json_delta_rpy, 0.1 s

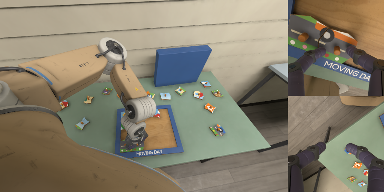R 320 -291 326, 0 0 -100, 0 100 0, 33, tips 0 -25 146, 0 25 146. L 206 154 36, 0 0 -100, 89 -45 0, 35, tips 0 26 146, 0 -25 147. Base. Head 31 52. Camera 85 38 628, 53 33 -78, 52 -85 0

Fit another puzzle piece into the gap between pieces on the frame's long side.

{"right": {"grip": 0.27}, "left": {"position": {"x": -0.2, "y": -0.1, "z": 2.9}, "grip": 0.28}}
